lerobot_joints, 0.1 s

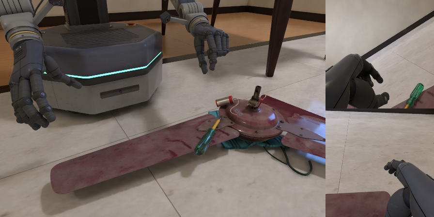R joints -20 -14 19 98 10 -36 37, 458 -178 209, 28 44 -85, 88 -48 4, 96, tips 15 -28 114, 21 122 114, 4 122 115, -13 123 112, -29 119 90. L joints -62 -28 44 92 15 -1 13, 472 180 227, 51 -23 -83, -83 11 -55, 11, tips 15 -29 124, 15 -65 125, 6 -44 75, -10 -40 66, -21 -39 60. Torso joints 46. Camera 880 -194 422, -74 43 -52, 49 87 1
{"right_j1.pos": -19.8, "right_j2.pos": -13.6, "right_j3.pos": 18.9, "right_j4.pos": 98.0, "right_j5.pos": 9.5, "right_j6.pos": -36.3, "right_j7.pos": 37.2, "right_grip.pos": 100, "right_thumb_x.pos": 15.4, "right_thumb_y.pos": -27.9, "right_thumb_z.pos": 113.9, "right_index_x.pos": 20.9, "right_index_y.pos": 121.8, "right_index_z.pos": 113.6, "right_middle_x.pos": 3.8, "right_middle_y.pos": 122.1, "right_middle_z.pos": 115.0, "right_ring_x.pos": -12.6, "right_ring_y.pos": 122.9, "right_ring_z.pos": 111.5, "right_little_x.pos": -28.8, "right_little_y.pos": 119.2, "right_little_z.pos": 90.2, "left_j1.pos": -62.5, "left_j2.pos": -28.2, "left_j3.pos": 44.0, "left_j4.pos": 92.1, "left_j5.pos": 15.0, "left_j6.pos": -1.4, "left_j7.pos": 13.2, "left_grip.pos": 11, "left_thumb_x.pos": 15.0, "left_thumb_y.pos": -28.6, "left_thumb_z.pos": 124.2, "left_index_x.pos": 15.3, "left_index_y.pos": -64.9, "left_index_z.pos": 125.0, "left_middle_x.pos": 6.3, "left_middle_y.pos": -43.5, "left_middle_z.pos": 74.6, "left_ring_x.pos": -10.0, "left_ring_y.pos": -40.1, "left_ring_z.pos": 66.3, "left_little_x.pos": -21.4, "left_little_y.pos": -38.9, "left_little_z.pos": 59.9, "t1.pos": 45.7}

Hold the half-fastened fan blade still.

{"right_j1.pos": -21.7, "right_j2.pos": -12.6, "right_j3.pos": 22.5, "right_j4.pos": 94.5, "right_j5.pos": 16.8, "right_j6.pos": -34.1, "right_j7.pos": 28.5, "right_grip.pos": 100, "right_thumb_x.pos": 15.4, "right_thumb_y.pos": -28.2, "right_thumb_z.pos": 113.7, "right_index_x.pos": 20.9, "right_index_y.pos": 122.1, "right_index_z.pos": 113.8, "right_middle_x.pos": 3.8, "right_middle_y.pos": 122.2, "right_middle_z.pos": 115.1, "right_ring_x.pos": -12.7, "right_ring_y.pos": 123.5, "right_ring_z.pos": 110.7, "right_little_x.pos": -28.5, "right_little_y.pos": 119.4, "right_little_z.pos": 90.4, "left_j1.pos": -73.2, "left_j2.pos": -31.1, "left_j3.pos": 48.1, "left_j4.pos": 88.8, "left_j5.pos": 14.4, "left_j6.pos": 3.2, "left_j7.pos": 12.5, "left_grip.pos": 12, "left_thumb_x.pos": 15.2, "left_thumb_y.pos": -28.2, "left_thumb_z.pos": 124.9, "left_index_x.pos": 15.3, "left_index_y.pos": -65.3, "left_index_z.pos": 125.5, "left_middle_x.pos": 6.2, "left_middle_y.pos": -43.4, "left_middle_z.pos": 74.9, "left_ring_x.pos": -10.0, "left_ring_y.pos": -40.2, "left_ring_z.pos": 66.5, "left_little_x.pos": -21.2, "left_little_y.pos": -38.9, "left_little_z.pos": 60.1, "t1.pos": 45.7}
